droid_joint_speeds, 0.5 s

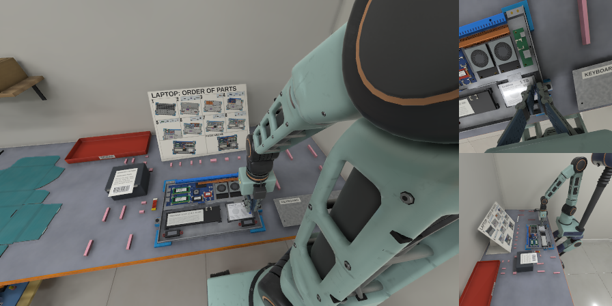R joints -30 0 -30 145 1 35 0, 294 4 829, 0 0 -100, 0 -100 0, 9. Torso joints 242. Base. Camera 1 123 1383, 71 -10 -69, -14 -99 0

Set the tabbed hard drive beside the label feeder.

[0.00, 0.00, 0.00, 0.00, 0.00, 0.00, 0.00, 1.00, 0.000, 0.000, 0.000, 0.000]
